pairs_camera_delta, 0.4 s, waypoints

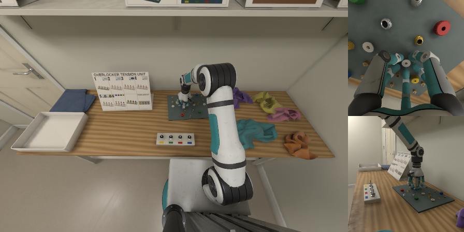R 81 -96 976, 0 56 83, -93 -31 21, 31, tips 0 -23 147, 22 -7 147, 14 19 147, -14 19 147, -22 -7 146. Camera 782, 0 -56 -83

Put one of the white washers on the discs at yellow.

position x=+0 y=+3 z=+5 rotation rx=+0.1 ry=+0.3 rz=+0.4 grip=-2 thumb thumb_x=+0 thumb_y=+2 thumb_z=+0 index index_x=-2 index_y=+1 index_z=+0 middle middle_x=-1 middle_y=-2 middle_z=+0 ring ring_x=+1 ring_y=+0 ring_z=+0 little little_x=+0 little_y=+0 little_z=+0
